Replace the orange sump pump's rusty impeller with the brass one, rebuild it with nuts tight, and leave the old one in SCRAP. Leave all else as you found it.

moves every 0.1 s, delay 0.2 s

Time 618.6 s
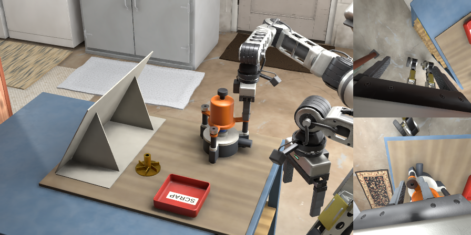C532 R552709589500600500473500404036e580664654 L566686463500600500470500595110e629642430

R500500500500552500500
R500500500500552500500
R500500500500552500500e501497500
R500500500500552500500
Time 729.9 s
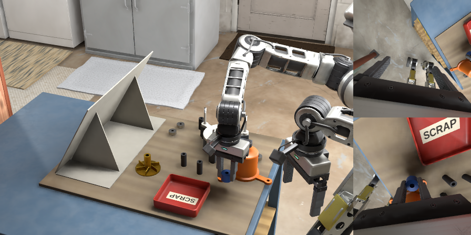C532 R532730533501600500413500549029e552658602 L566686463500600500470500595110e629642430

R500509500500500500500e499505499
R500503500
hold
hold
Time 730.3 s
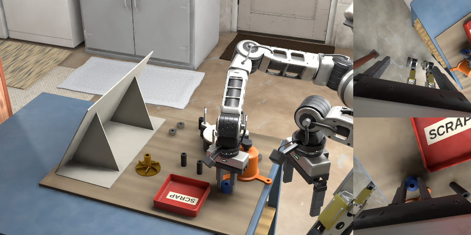C532 R532736532500600500413500549029e551662599 L566686463500600500470500595110e629642430

R500501500500500500529
hold
hold
hold
R500495501
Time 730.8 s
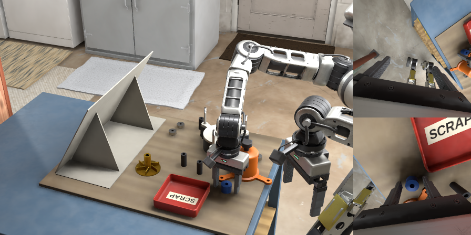C532 R532737532500600500413500549058e551662599 L566686463500600500470500595110e629642430

R499486502500499500500
R493477508500497500500
R485472520500494500500
R480472531500491500500
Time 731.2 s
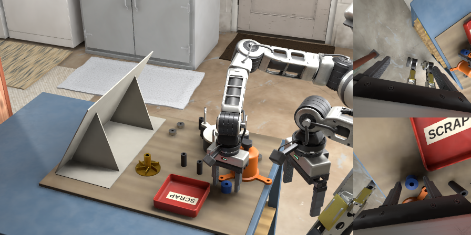C532 R532734533500600500413500549058e552661600 L566686463500600500470500595110e629642430

R479475537500489500500
R482478541500488500500
R487479544500488500500
R494479546500488500500
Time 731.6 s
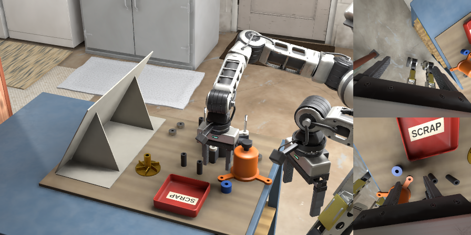C532 R525722545500600500407500537058e554657610 L566686463500600500470500595110e629642430

R500478547501488500500e516494537
R507478546501489500500e519494537
R515479544500489500500e522498538
R519487541500488499500
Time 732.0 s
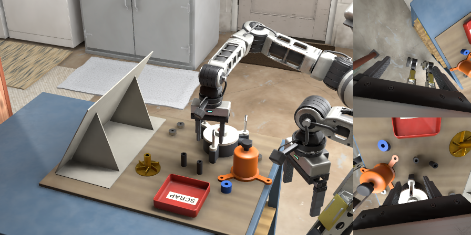C532 R522713565500600500402500520058e560655626 L566686463500600500470500595110e629642430

R521499536501489499500
R517509525501492500500
R509514513
R503513504
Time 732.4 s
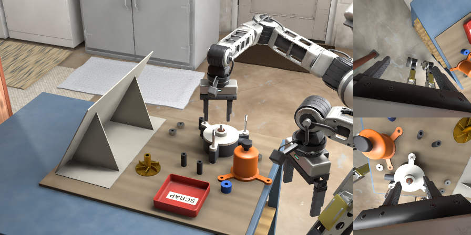C532 R530707583500600500400500503058e570657643 L566686463500600500470500595110e629642430

R501508501500500499500
hold
R500500500500500500500
hold
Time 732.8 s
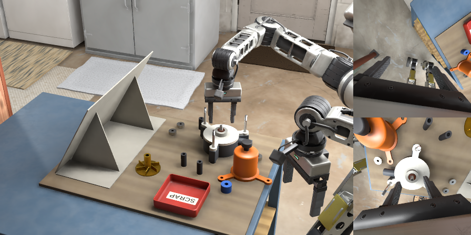C532 R532712586500600500400500499058e572659646 L566686463500600500470500595110e629642430

hold
R500507500
R500515500
R500521500
R500522500
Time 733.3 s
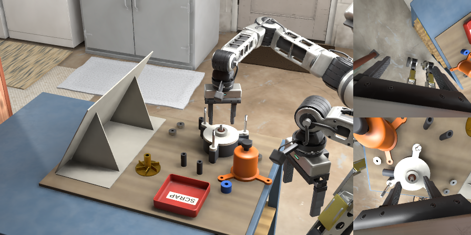C532 R532714586500600500400500499058e572660646 L566686463500600500470500595110e629642430

R500517500
R500509500
hold
R500501500
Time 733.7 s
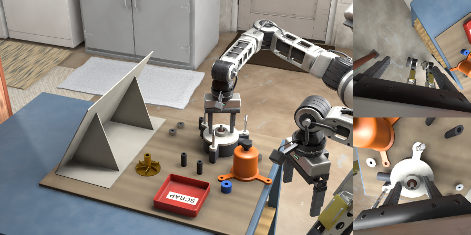C532 R532722586500600500400500499058e572663646 L566686463500600500470500595110e629642430

hold
hold
R500499500500500500460
R500499500500500500460
R500500500500500500460
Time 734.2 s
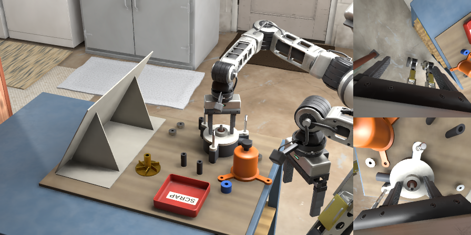C532 R532723586500600500400500499058e572663646 L566686463500600500470500595110e629642430

R500500500500500500490
R500499500500500500490
R500493500500500500490
R500485500e501492499
R500475500
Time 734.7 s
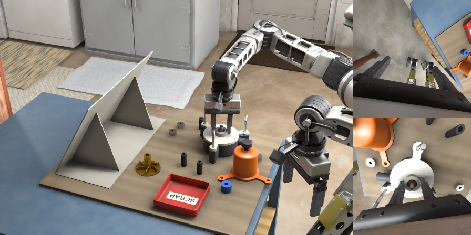C532 R532723586500600500400500499038e572663646 L566686463500600500470500595110e629642430

R500467499
R500465499
R498465500500501500500
R487468500500509500500
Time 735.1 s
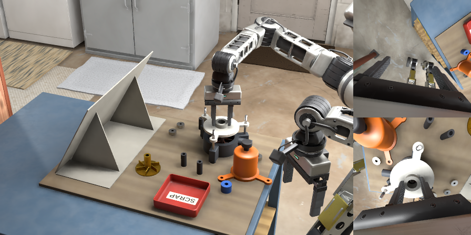C532 R532713586500600500400500499038e572659646 L566686463500600500470500595110e629642430

R473473499500518500500
R461490499500527500500e487489479
R453508499500533500500e484494475
R454519499501532501500
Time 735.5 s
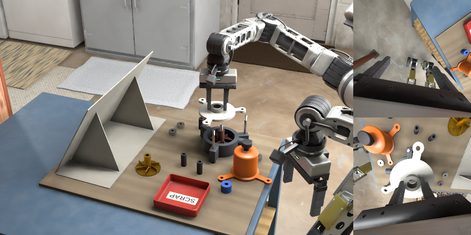C532 R526699586500600500401500513038e570655642 L566686463500600500470500595110e629642430

R459526499501528501500
R469537499500521501500
R479548500500515501500
R486552501500510501500
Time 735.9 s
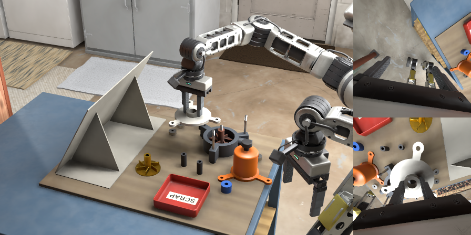C532 R507705586501600500417500556038e563654631 L566686463500600500470500595110e629642430

R491549500500507500500
R496539500
R499529500
R500518500
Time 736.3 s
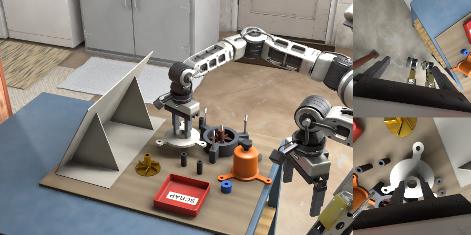C532 R500726586500600500428500570038e558663627 L566686463500600500470500595110e629642430

R500509500
hold
R501501501500500500500
hold
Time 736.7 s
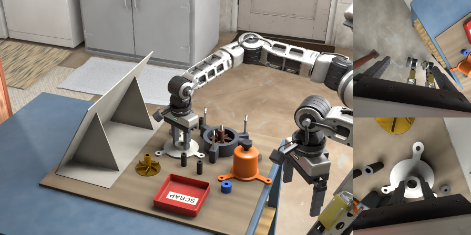C532 R500735586500600500429500570038e557667627 L566686463500600500470500595110e629642430

hold
R500501500500500500520
hold
hold
hold
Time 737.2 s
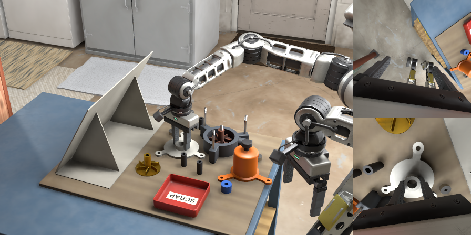C532 R500735586500600500429500570043e558667627 L566686463500600500470500595110e629642430

R500498500
R502489500500502500500
R506479500499504501500e505487507
R514472500498510502500
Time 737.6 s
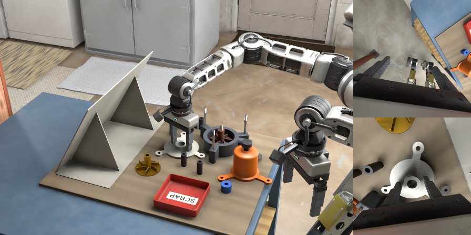C532 R500735586500600500429500570058e558667627 L566686463500600500470500595110e629642430

R522469500498516503500
R526469500498518503500
R527471500498519503500
R527472500498519503500
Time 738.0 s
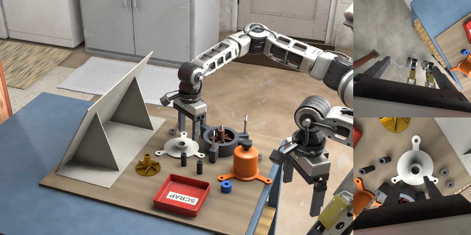C532 R507722586496600498442500582058e562661633 L566686463500600500470500595110e629642430

R526472501498519503500
R526474501498519503500
R526479501499519503500
R526491501499519504500
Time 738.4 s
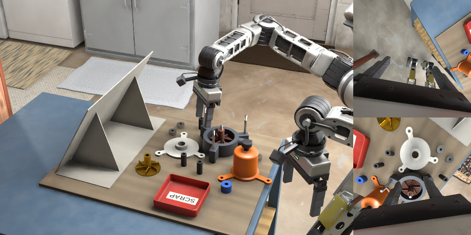C532 R519710586490599497468500595058e570657642 L566686463500600500470500595110e629642430

R525503501499518504500
R518513501500513502500e507502508
R510517500500507501500
R504513499500503500500
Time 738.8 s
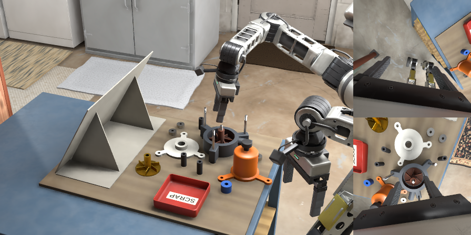C532 R530708586483599499495500600058e575657648 L566686463500600500470500595110e629642430

R501507500
hold
hold
hold
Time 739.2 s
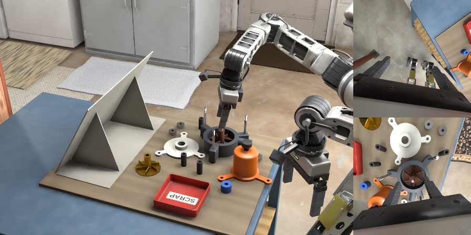C532 R532712586483598500499500600058e576658649 L566686463500600500470500595110e629642430

R500500500500500500482
hold
hold
hold
R500505500
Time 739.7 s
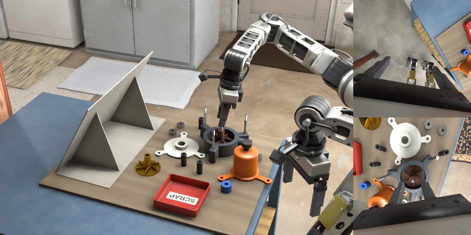C532 R532712586483598500499500600040e576658649 L566686463500600500470500595110e629642430

R500513501
R501521501
R500527500
R500525500
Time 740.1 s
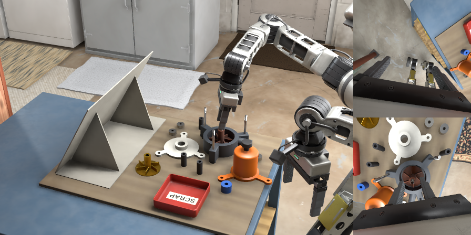C532 R532716586483598500499500600040e576659649 L566686463500600500470500595110e629642430

R500516500
R500508500
hold
hold
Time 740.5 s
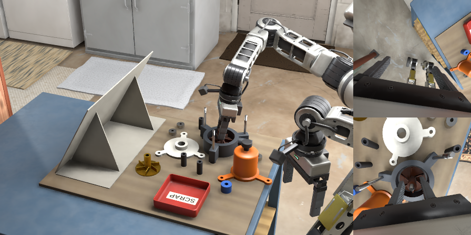C532 R532725586483599500499500600040e575662649 L566686463500600500470500595110e629642430

hold
R500499500500500500460
hold
R500500500
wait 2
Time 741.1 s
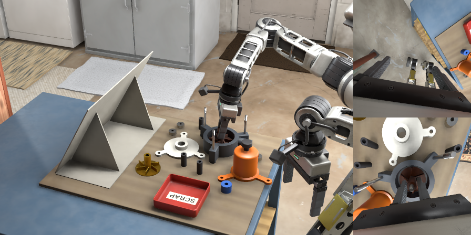C532 R532725586483598500499500600020e575662649 L566686463500600500470500595110e629642430

hold
R500495500
R500486500
R500475500
R500462500e504487500
R500456500e505484500
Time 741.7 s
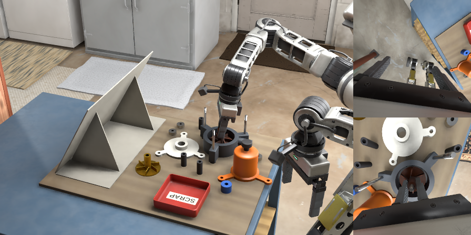C532 R532724586484599500499500600020e575662649 L566686463501600500470500595110e629642430

R500447500
R498446495500499502500
R495448487500497502500
R490466476500495500500
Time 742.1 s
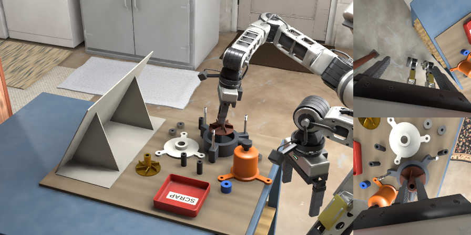C532 R531708586484599500499500600020e576657649 L566686463500600500470500595110e629642430

R481492464500492500500
R477503455500490500500
R476502451500489500500e476489456
R476502452500488501500e479491455
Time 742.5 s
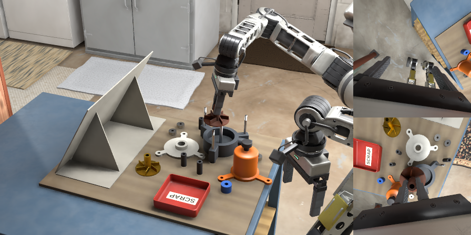C532 R525698574483599498489500599020e571650640 L566686463500600500470500595110e629642430

R477506454500489501500
R478512455499490500500
R478519456499490500500
R478524456500490501500
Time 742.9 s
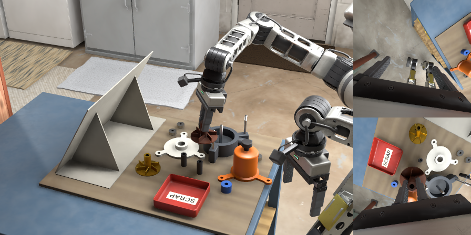C532 R515699553484599496473500596020e561647621 L566686463500600500470500595110e629642430

R478525456500489501500
R479525457500490501500
R479525459500491501500
R484524468499492501500
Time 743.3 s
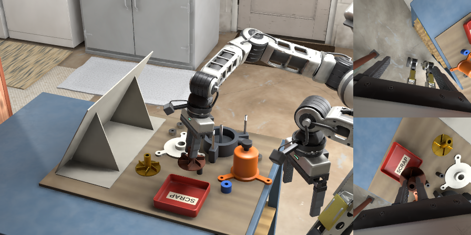C532 R505709534485599493458500591020e554653601 L566686463500600500470500595110e629642430

R491521482499495500500
R496515494
R499508499
R500503500
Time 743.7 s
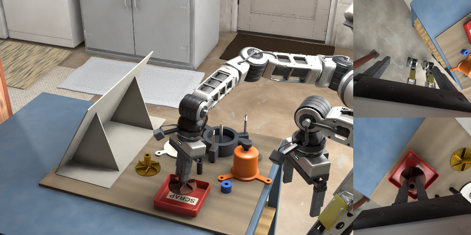C532 R499719523486599491450501586020e552661585 L566686463500600500470500595110e629642430

hold
hold
hold
R500506501
R499514501
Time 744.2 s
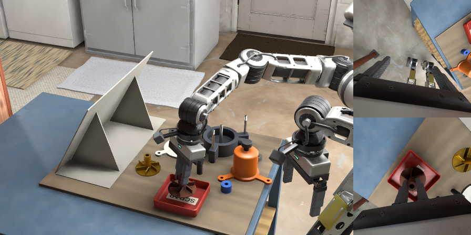C532 R499721522485599491450500586020e552662584 L566686463500600500470500595110e629642430

R499518501
R500517501
R501512500
R501507500
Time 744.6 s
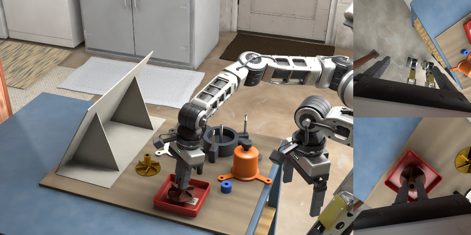C532 R499726523485599491450500587020e552665584 L566686463500600500470500595110e629642430

R500502500
hold
hold
R500502500500500500520
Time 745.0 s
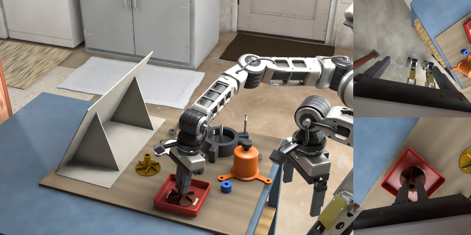C532 R499730523485598491450500587020e551667584 L566686463500600500470500595110e629642430

hold
hold
hold
R500494500
R500484500
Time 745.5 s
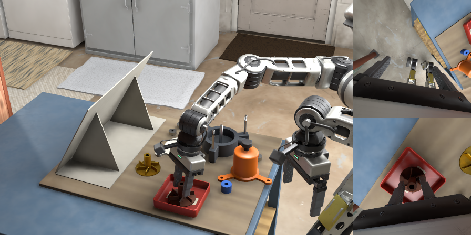C532 R499730523485598491450500587040e551667584 L566686463500600500470500595110e629642430

R495476506500501500500
R488473517500504501500
R478476529499507502500
R471485539498509503500
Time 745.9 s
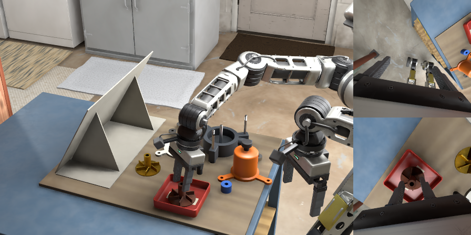C532 R498724524485598491450500587040e552664585 L566686463500600500470500595110e629642430

R467492544498510503500
R465494545499511503500
R467497544499511504500
R469501542499510504500
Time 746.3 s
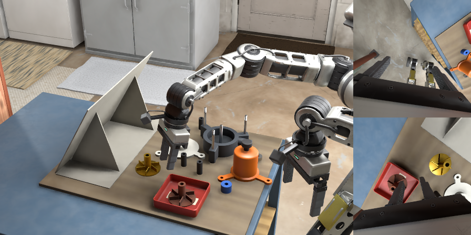C532 R487717540480598491462500592040e551662593 L566686463500600500470500595110e629642430

R475507534499507503500
R486515518500504502500
R494516507
R498509502
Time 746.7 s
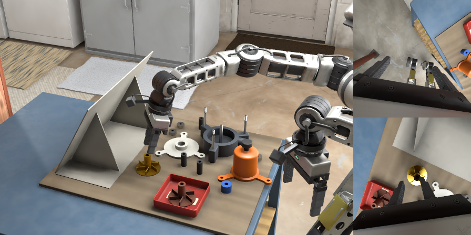C532 R474717557474596493475500597040e551664597 L566686463500600500470500595110e629642430

R499503500
R500501500
hold
hold
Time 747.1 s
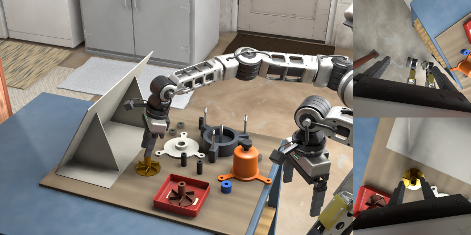C532 R472722559473596494477500597040e551667597 L566686463500600500470500595110e629642430

hold
R501506500
R501513500
R501518500
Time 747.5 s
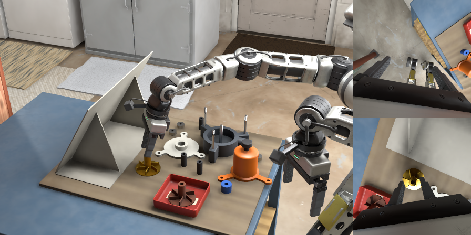C532 R472722559473596494477500597040e551667598 L566686463500600500470500595110e629642430

R500519500
R500514500
R500507500
hold
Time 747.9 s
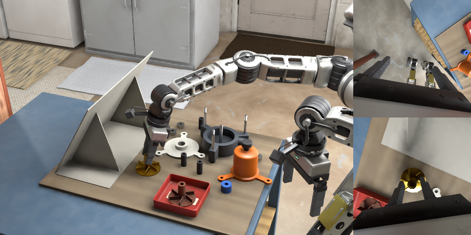C532 R473730559473596494477500597040e550670598 L566686463500600500470500595110e629642430

R500501500
hold
hold
R500500500500500500460
hold
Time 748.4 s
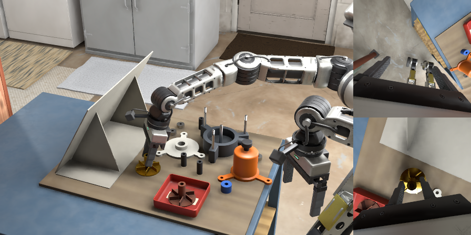C532 R473731559473596494477500597040e550671598 L566686463500600500470500595110e629642430

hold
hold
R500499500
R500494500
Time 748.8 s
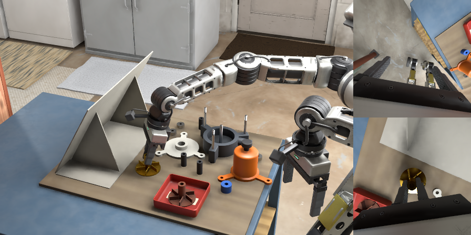C532 R473731559473596494477500597021e550671598 L566686463500600500470500595110e629642430

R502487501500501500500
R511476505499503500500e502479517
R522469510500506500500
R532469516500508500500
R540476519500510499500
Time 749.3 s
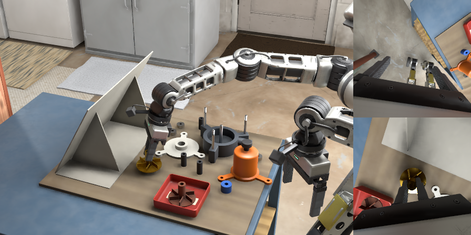C532 R475726560473596494479500598021e551667601 L566686463500600500470500595110e629642430

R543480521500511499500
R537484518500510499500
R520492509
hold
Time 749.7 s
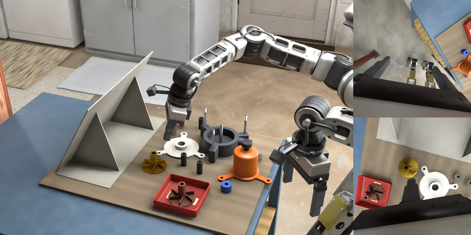C532 R491714568472596498493500600000e557656620 L566686463500600500470500595110e629642430

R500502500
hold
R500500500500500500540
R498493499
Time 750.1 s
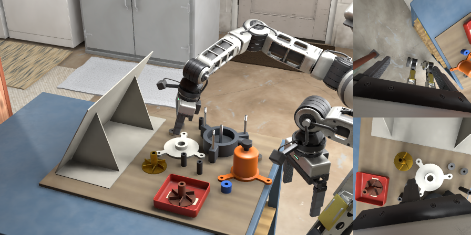C532 R496712570472596499497500600000e559654624 L566686463500600500470500595110e629642430

R495484498500498500500
R485484493500495500500
R471493487500491500500
R465512484500489500500
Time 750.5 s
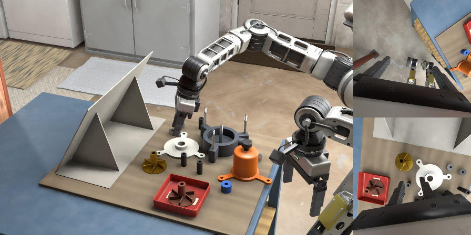C532 R495709569473596499496500600040e559653623 L566686463500600500470500595110e629642430

R467531485500489500500
R476536490500492501500
R486529494500495501500
R493518497
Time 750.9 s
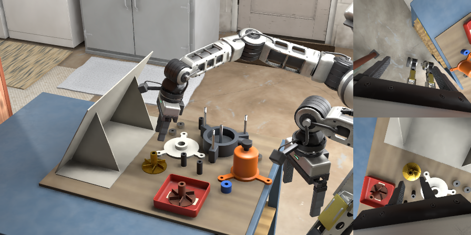C532 R482713564474596495482500598040e553659610 L566686463500600500470500595110e629642430

R497509499
R499503500
hold
hold
